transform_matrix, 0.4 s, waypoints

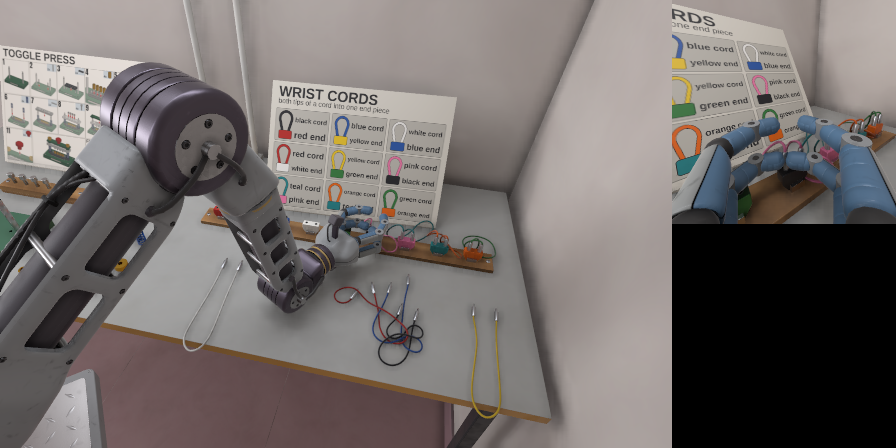R 990 236 70, 95 31 0, 31 -95 0, 19, tips 18 -12 141, 18 23 146, -18 9 131, -18 -8 131. Camera 601 -259 622, 38 63 -67, 87 -49 3
matrix: 0.000 0.310 0.951 0.990 0.002 -0.951 0.310 0.236 1.000 0.002 -0.001 0.070; gripper: 0.019; thumb: 0.018 -0.012 0.141; index: 0.018 0.023 0.146; middle: -0.018 0.009 0.131; ring: -0.018 -0.008 0.131

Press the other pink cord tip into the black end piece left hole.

matrix: 0.007 0.310 0.951 0.990 0.004 -0.951 0.310 0.236 1.000 0.001 -0.007 0.062; thumb: 0.018 -0.011 0.140; index: 0.018 0.024 0.147; middle: -0.018 -0.015 0.113; ring: -0.018 0.016 0.112
